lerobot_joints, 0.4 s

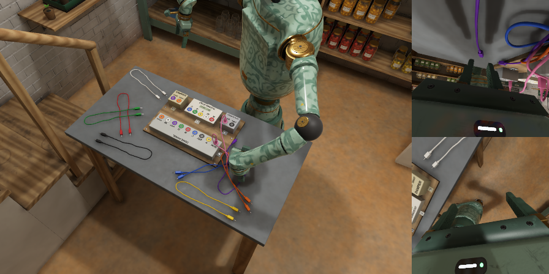R joints 93 76 -92 133 -134 97 -151, 386 -312 198, 21 -1 -98, -1 -100 1, 110. L joints 82 72 -118 88 158 -91 74, 288 371 53, -48 -56 -68, 76 -65 0, 30. Torso joints 364. Base. Camera 706 1003 1195, -19 -55 -81, -94 33 0
{"right_j1.pos": 92.9, "right_j2.pos": 75.6, "right_j3.pos": -91.7, "right_j4.pos": 132.7, "right_j5.pos": -133.8, "right_j6.pos": 97.1, "right_j7.pos": -150.9, "right_grip.pos": 100, "left_j1.pos": 82.4, "left_j2.pos": 71.6, "left_j3.pos": -117.9, "left_j4.pos": 88.1, "left_j5.pos": 158.0, "left_j6.pos": -91.3, "left_j7.pos": 73.5, "left_grip.pos": 27, "t1.pos": 364.2, "forward.pos": 0.0, "left.pos": 0.0, "turn_left.pos": 0.0}

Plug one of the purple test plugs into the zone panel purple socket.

{"right_j1.pos": 92.9, "right_j2.pos": 75.6, "right_j3.pos": -91.7, "right_j4.pos": 132.6, "right_j5.pos": -133.8, "right_j6.pos": 97.1, "right_j7.pos": -150.9, "right_grip.pos": 100, "left_j1.pos": 80.8, "left_j2.pos": 72.1, "left_j3.pos": -117.9, "left_j4.pos": 91.9, "left_j5.pos": 155.0, "left_j6.pos": -86.7, "left_j7.pos": 73.5, "left_grip.pos": 27, "t1.pos": 364.2, "forward.pos": 0.1, "left.pos": 0.0, "turn_left.pos": 0.0}
